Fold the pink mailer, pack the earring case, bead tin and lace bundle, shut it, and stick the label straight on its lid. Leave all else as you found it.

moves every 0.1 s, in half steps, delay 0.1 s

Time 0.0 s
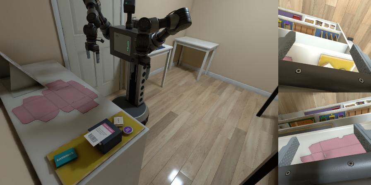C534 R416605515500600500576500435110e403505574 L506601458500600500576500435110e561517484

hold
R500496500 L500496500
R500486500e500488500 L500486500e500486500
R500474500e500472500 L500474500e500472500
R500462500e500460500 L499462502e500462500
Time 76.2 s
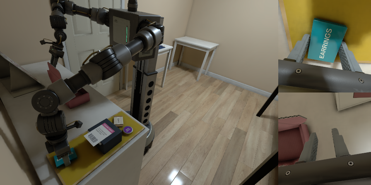C534 R356608478471590469428500569030e352519550 L430646338500600500561500421058e469553380

L500482500
L500470500499500502497
L500454500
L503448500
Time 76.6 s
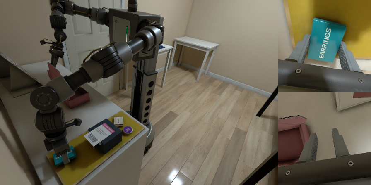C534 R356608478471590469428500569030e352519550 L430642338500600500561500421055e471550379

L502464501
L500488503501500498500
R500500500 L500500500
hold
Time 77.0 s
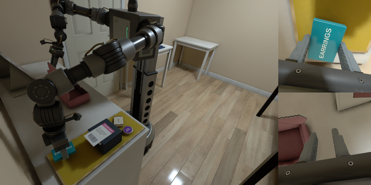C534 R356608478471590469428500569030e352519550 L430636338500600500561500421054e473545377

hold
L498488526500512500500
L491476554500528500500
L490462581500542500500
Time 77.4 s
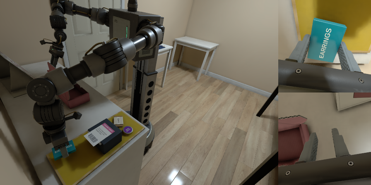C534 R356608478471590469428500569030e352519550 L429634341500600500556500417054e474544376

L491456599500552500500e537446478
L498454610500556500500
L506456613500558500500
L512460615503558500500
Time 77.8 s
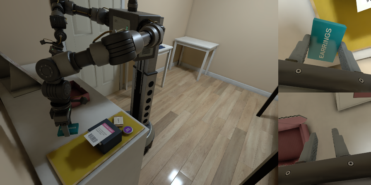C534 R356608478471590469428500569030e352519550 L428626362500600499522499402054e482533371

L516464616503558500500
L515470615501558498500
L511476617501558498500e477474513
L499482623501560498500e457474523
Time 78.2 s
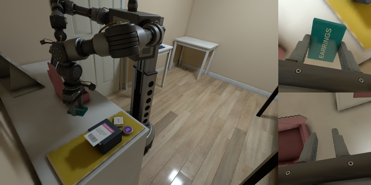C534 R356608478471590469428500569030e352519550 L431618386500600499479499402054e485527370

L490488621501558498500
L477496618501558498500
L466502616501554498500
L456508613503536500500
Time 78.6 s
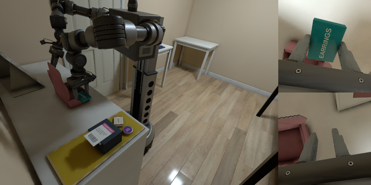C534 R356608478471590469428500569030e352519550 L427616411500600499440499420054e474523377

L448512609502516501500e412508568
L441516606500506500500
L434518598
L425520591
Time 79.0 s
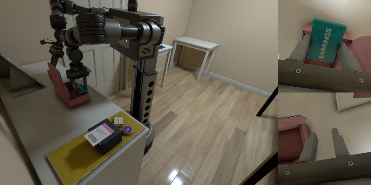C534 R356608478471590469428500569030e352519549 L414620437500600499430500428054e450526395

L418524580
L410524574e435520597
L407522567e443516597
L420512554
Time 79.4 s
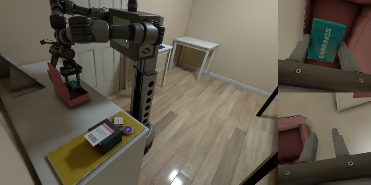C534 R356608478471590469428500569030e352519549 L398624451501600500430500428054e439530410

L440506542
L467504523
hold
hold
